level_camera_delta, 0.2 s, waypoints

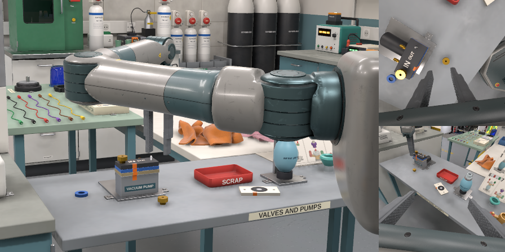R 474 292 1551, -74 51 44, 53 3 85, 128. L -75 417 1608, 0 100 0, 90 0 -43, 42. Base. Camera 568, 0 22 98, 100 -2 0

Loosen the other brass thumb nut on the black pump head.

R500500500500500500500 L450500526500527500500 B500500500
